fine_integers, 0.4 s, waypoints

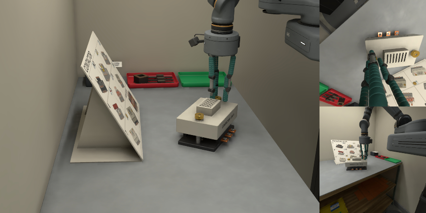R 422 138 954, 0 0 -100, -13 99 0, 32. Base. Camera 722 1446 1427, -9 -93 -36, -100 9 1
42160,13758,95357,-2027,31340,-44,3157,0,0,0

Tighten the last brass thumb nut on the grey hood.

42185,13766,95354,8445,30308,-4,1752,-1,2,0
